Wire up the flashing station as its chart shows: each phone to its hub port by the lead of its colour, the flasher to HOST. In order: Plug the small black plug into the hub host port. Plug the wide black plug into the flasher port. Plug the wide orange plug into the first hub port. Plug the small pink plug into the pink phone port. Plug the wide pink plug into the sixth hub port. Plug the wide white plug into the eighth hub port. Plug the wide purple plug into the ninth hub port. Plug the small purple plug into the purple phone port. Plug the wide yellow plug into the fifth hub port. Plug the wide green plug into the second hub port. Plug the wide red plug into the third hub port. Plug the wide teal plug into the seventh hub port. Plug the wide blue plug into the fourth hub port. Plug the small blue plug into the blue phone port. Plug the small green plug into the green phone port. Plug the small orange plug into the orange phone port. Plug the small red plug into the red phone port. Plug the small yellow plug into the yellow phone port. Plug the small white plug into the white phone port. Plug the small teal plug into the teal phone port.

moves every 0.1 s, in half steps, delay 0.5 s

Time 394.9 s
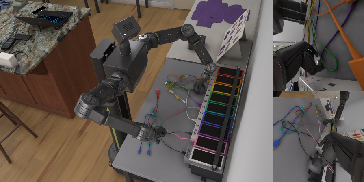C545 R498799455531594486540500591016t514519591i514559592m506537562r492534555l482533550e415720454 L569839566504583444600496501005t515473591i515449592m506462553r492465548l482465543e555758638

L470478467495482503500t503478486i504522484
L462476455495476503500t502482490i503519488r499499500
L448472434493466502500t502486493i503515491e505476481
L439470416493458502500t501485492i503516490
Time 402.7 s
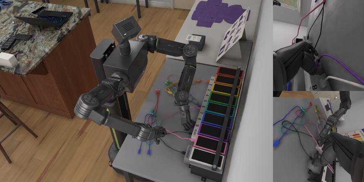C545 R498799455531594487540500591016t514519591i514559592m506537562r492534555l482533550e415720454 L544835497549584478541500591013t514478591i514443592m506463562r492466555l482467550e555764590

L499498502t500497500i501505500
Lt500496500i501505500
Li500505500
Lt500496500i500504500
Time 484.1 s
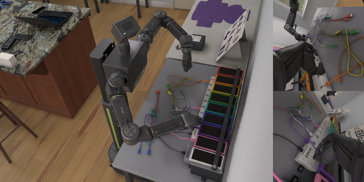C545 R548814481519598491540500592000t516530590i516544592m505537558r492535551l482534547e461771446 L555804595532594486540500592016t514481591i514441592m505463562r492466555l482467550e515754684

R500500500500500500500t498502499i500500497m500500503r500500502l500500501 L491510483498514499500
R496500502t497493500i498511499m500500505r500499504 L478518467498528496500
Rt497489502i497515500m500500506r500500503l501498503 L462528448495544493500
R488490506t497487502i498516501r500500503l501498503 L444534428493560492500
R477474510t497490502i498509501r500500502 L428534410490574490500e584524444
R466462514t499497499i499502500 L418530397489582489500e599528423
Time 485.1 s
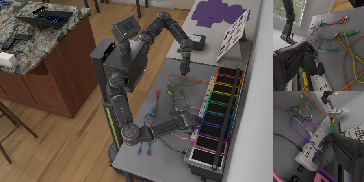C545 R547814481519598491540500592016t514520592i514559591m505537562r492534554l482532548e460770445 L548810585530592475563500577016t514481591i514441592m505463562r492466555l482467550e525757678

R447484522498500493500 L446568430486578499500
R443482524497498490500 L460570451487564500500
R450484522498498493500 L471558469489548501500
R453486521498500493500 L481540482493530499500
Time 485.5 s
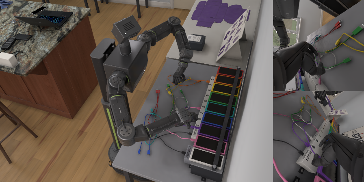C545 R541808484520598491540500592017t514519591i514559591m505537562r492534555l482532550e454767443 L535815567518588456593500537016t514481591i514441592m505463562r492466555l482467550e542763661

R449486523496500492500
R442492525496500492500
R442502525497500490500
R454510520498500493500
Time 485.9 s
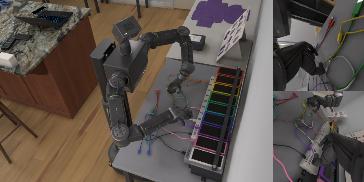C545 R533805487524596489540500592016t514519591i514559591m505537562r492534555l482533550e446766442 L525826554497584446600500494016t514481591i514441592m505463562r492466555l482467550e550772645

R472510513
hold
hold
hold
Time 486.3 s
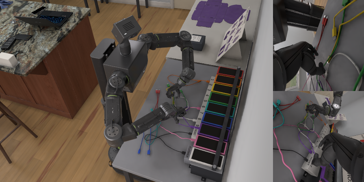C545 R525803490529595487540500592016t514519591i514559591m505537562r492534555l482533550e437763442 L524830553492583445599500485016t514481591i514441592m505463562r492466555l482467550e551775642

R499498502
L497496500
L495480491500494500500
L490458480500486500500e508480493
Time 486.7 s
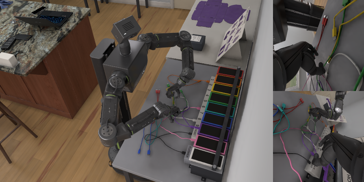C545 R520805492531594487540500592016t514519591i514559591m505537562r492534555l482533550e434763442 L524830553492583445599500485016t514481591i514441592m505463562r492466555l482467550e551774642

L484426462500474500500e513468487
L478404450498466499500e518452484
L478406450497466500500
L481422460499474502500
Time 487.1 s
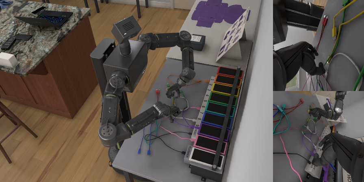C545 R520805492531594487540500592016t514519591i514559591m505537562r492534555l482533550e434763442 L524829552492583445599500486016t514481591i514441592m505463562r492466555l482467550e551774642

L487452477499484502500
hold
hold
hold
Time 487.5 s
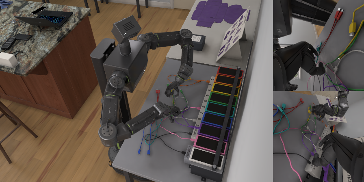C545 R520805492531594487540500592016t514519591i514559591m505537562r492534555l482533550e434763442 L521815545502583444600499502016t514481591i514441592m505463562r492466555l482467550e554768640

hold
B500500501
B499499508
B498499522
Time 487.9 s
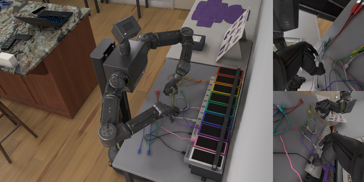C545 R520805492531594487540500592016t514519591i514559591m505537562r492534555l482533550e434763442 L520810542505583444600500510016t514481591i514441592m505463562r492466555l482467550e555765638

B496498537
B495497551
B494496561
B493495568
B493495570
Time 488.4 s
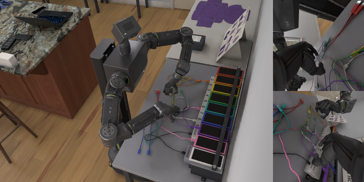C545 R522805494531594488537500593016t514519591i514559591m505537562r492534555l482533550e437763441 L520810544507583445599500512016t514481591i514441592m505463562r492466555l482467550e552765641

B493495569
B494496564
B495496555
B496497543
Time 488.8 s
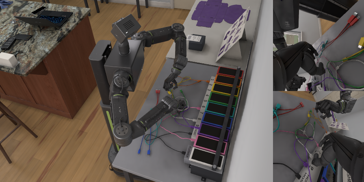C545 R532805508533594493520500598016t514519591i514559591m505537562r492534555l482533550e458763441 L521810557517583446596500529016t514481591i514441592m505463562r492466555l482467550e536765658

B497498528
B498499512
hold
hold
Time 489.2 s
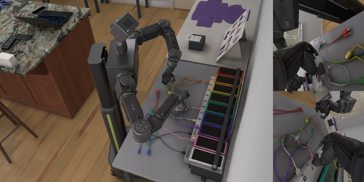C545 R539804525534594500501500600016t514519591i514559591m505537562r492534555l482533550e479763446 L520810571526583451588500547016t514481591i514441592m505463562r492466555l482467550e514765673

hold
hold
hold
L497518500
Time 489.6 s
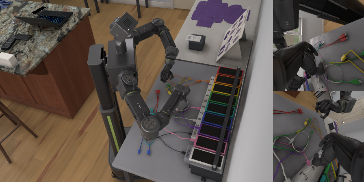C545 R541805530534594501496500600016t514519591i514559591m505537562r492534555l482533550e485763447 L519810575529583452586500552016t514481591i514441592m505463562r492466555l482467550e508765677

L497540500
L500574500
L500594500
L500594500e499542489
L499574502
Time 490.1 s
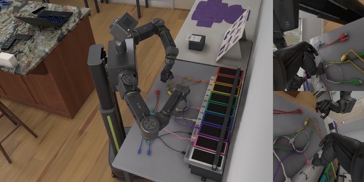C545 R541805530534594501496500600016t514519591i514559591m505537562r492534555l482533550e485763447 L519810575529583452586500552016t514481591i514441592m505463562r492466555l482467550e508765676

L499546502
hold
hold
hold
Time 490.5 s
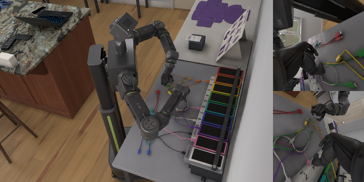C545 R541805530534594501496500600016t514519591i514559591m505537562r492534555l482533550e485763447 L519822574529583452586500551016t514481591i514441592m505463562r492466555l482467550e508772675

hold
L497510500508500486500
L497522500518500471500
L497532498524500460500
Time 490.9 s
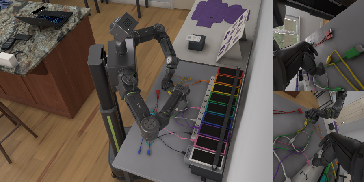C545 R541805530534594501496500600016t514519591i514559591m505537562r492534555l482533550e485763447 L519830575529583452586500552016t514481591i514441592m505463562r492466555l482467550e508775674

L497534498525498459500
L497534498516498470500
L498534499
L499526502
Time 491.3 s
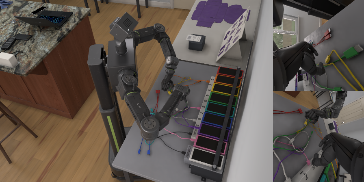C545 R541805530534594501496500600016t514519591i514559591m505537562r492534555l482533550e485763447 L519831575534583455586492551016t514481591i514441592m505463562r492466555l482467550e509774673

L499514502501500498500
hold
Li500499501
hold
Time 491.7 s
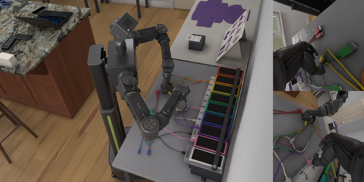C545 R541805530534594501496500600016t514519591i514559591m505537562r492534555l482533550e485763447 L520837574549579464582471550016t514481591i514441592m505463562r492466555l482467550e511774670

L499506504i500498502
Lt500495499i500503501
hold
Lt500495500i500504501
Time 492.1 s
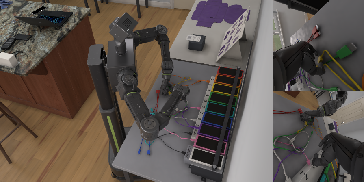C545 R541805530534594501496500600016t514519591i514559591m505537562r492534555l482533550e485763447 L520838574550579465582471550015t514481591i514443590m505463562r492466555l482467550e512775670

Li500504501
L502504504t500498500
Lt500498500i500504501
Lt500497500i500504501
L500504503t501500500i500499500
Lt501492495i502508495m500500499r500500499l500500499
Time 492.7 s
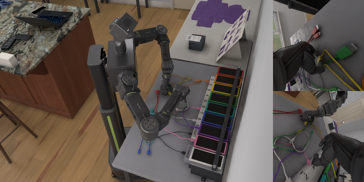C545 R540805530534594501496500600016t514519591i514559591m505537562r492534555l482533550e485763447 L519838574550579465582471550009t514476590i515445591m505463562r492466555l482467550e511775670

Lt503482489i504516489m500500497r500500497l500500498
Lt503476484i505522484l501500498
Lm500500497l501500498
Lt502475483i505523484m500500497r500500498l501499498
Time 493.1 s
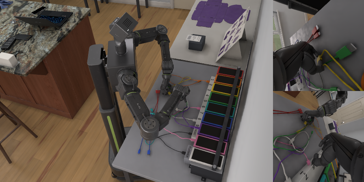C545 R541805530534594501496500600016t514519591i514559591m505537562r492534555l482533550e485763447 L520838574550579465582471550006t514474591i515448592m505463562r492466555l482467550e512775670

Lr500500498l500500498
L500502503m500500497r500500498l500500498
Lr500500498l500500498
hold
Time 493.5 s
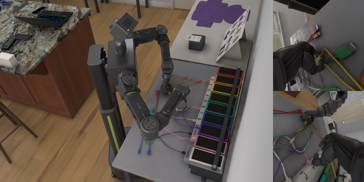C545 R541805530534594501496500600016t514519591i514559591m505537562r492534555l482533550e485763447 L520838574550579465582471550005t516473590i515449590m505463559r492466552l482467548e512775670

Lm500500498r500500498l500499498
hold
hold
L502482501498500503500m500499499r499499499l500499499
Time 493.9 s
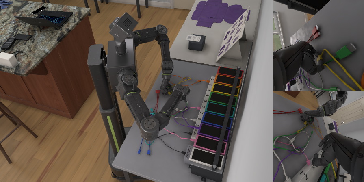C545 R541805530534594501496500600016t514519591i514559591m505537562r492534555l482533550e485763447 L520838574550579465582471550004t515473591i515449591m505463556r492466550l482467546e512775670

L507462498494498508500
L519442489490494510500t502477484i505522484m500499499
L528434481489490511500t502481487i504519487m500499499r500499499l500499499
L529446479487488513500t501486491i503515491m500499498
L526458480487490513500t500489493i502512493m500500499r500499499
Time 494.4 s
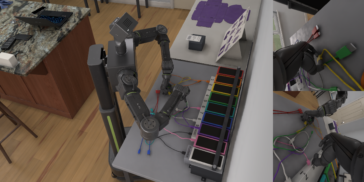C545 R541805530534594501496500600016t514519591i514559591m505537562r492534555l482533550e485763447 L520838574549580465582471550004t515473591i515449591m505463553r492466548l482466543e512775670

L537464473486488512500r500499499
L555462462484482510500m500501501r500499500
L579466445482476506500e526502464
L597476431481472505500t501487493i503513492l500500501e532508449
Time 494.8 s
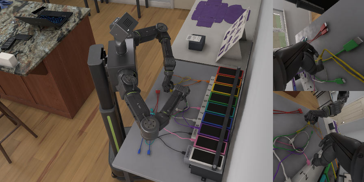C545 R541804530534594501496500600016t514519591i514559591m505537562r492534555l482533550e485763447 L524829572546580462581480555005t515473591i515449592m505461552r492465547l482464542e512771670

L606494423481468505500t501484491i503515490e535522433
L606510423480468502500t502482490i504517489e531532428
L588524437484472500500t502479487i504519486e524530437
L567532454490478497500t503477485i504521484e515528448
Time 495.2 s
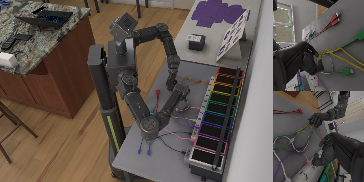C545 R541804530534594501496500600016t514519591i514559591m505537562r492534555l482533550e485763447 L532823566544580460577490564005t514473590i515449592m505462552r492464546l482464542e515771667

L543534471494482495500t503475483i505523482
L530534481497486495500
L533540480497488495500t504474482i505524481
L543544475497488495500
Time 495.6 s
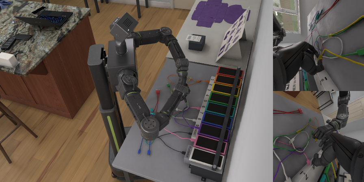C545 R541805530534594501496500600016t514519591i514559591m505537562r492534555l482533550e485763447 L550823553549577460565499576005t514473590i515449591m505462552r492464547l481464543e520774656

L549538473
L544526476500494497500
L530512485
hold
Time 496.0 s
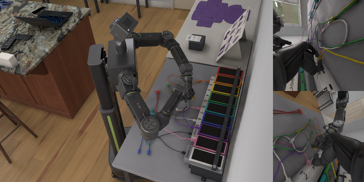C545 R541805530534594501496500600016t514519591i514559591m505537562r492534555l482533550e485763447 L557829549554575462558500582004t514473591i516449591m505462552r492464547l481464543e521778650

L504500501t504477484i505523483
Lt503481488i504520487r500500499l500500499
Lt502485492i503516491m500499499r500499499
Lt501488494i502513493
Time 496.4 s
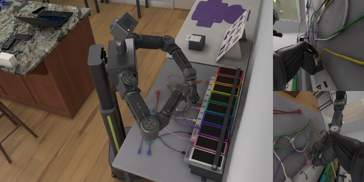C545 R541805530534594501496500600016t514519591i514559591m505537562r492534555l482533550e485763447 L565834544556575464554500584004t514472591i516449592m505462552r492464547l481464543e522782643

hold
Li501513492m500500501r500501500
hold
hold
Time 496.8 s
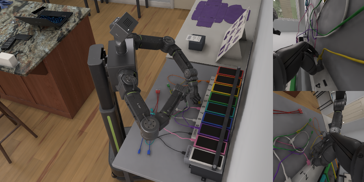C545 R541805530534594501496500600016t514519591i514559591m505537562r492534555l482533550e485763447 L566835544556574464554500584004t515472591i515449592m505462552r492463546l481464542e522783643

Lt504487493r500500501l501501501
L499498502497496500500
L503498502487478500500
L506496502476462499500
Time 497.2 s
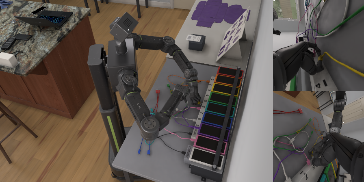C545 R541805530534594501496500600016t514519591i514559591m505537562r492534555l482533550e485763447 L566835544556574464554500584005t513473591i521450592m505462552r492464546l481464542e522783643

L507496501476464499500
L504494498t503485492i498514491e494512508
L504496498t503482490i498516489
Lt503486493i499513492
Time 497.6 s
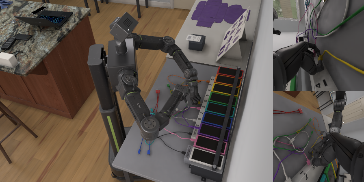C545 R541805530534594501496500600016t514519591i514559591m505537562r492534555l482533550e485763447 L566835544558574465551501586005t515473591i520450592m505462552r492464547l482465543e522783643

L503498500t503486493i501512493
L504500501t502485492i502513492
L506502502502498501500t501482490i503515491
L506504505502496504500t501480488i503517488
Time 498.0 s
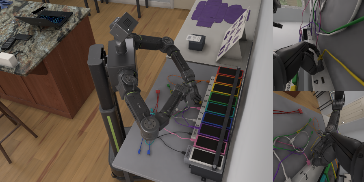C545 R541805530534594501496500600016t514519591i514559591m505537562r492534555l482533550e485763447 L568834544563570467537510592005t515473591i517450592m505462552r492464547l482465543e521785645

L506502505505492507500t501477486i504519486
L506500505507490511500t502475484i505521484
L506496499516486512500t502473482i505523482
L507492495523484510500t502473481
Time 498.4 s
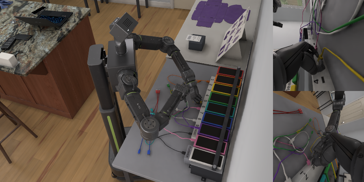C545 R541804530534594501496500600016t514519591i514559591m505537562r492534555l482533550e485763447 L568834544563570467537511592005t517474591i516450592m505462552r492464547l482465543e521784645

L509488492519486508500
L509486492
L511496493495496506500
L509508495481500511500
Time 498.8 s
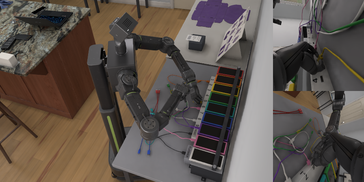C545 R540804530534594501496500600016t514519591i514559591m505537562r492534555l482533550e485763447 L568834545561574473532509594005t518474591i515450591m505462552r492464547l482465543e521785644

L510512497480500510500
L511508499
L511498499505500497500
L511490499519500489500t498474482
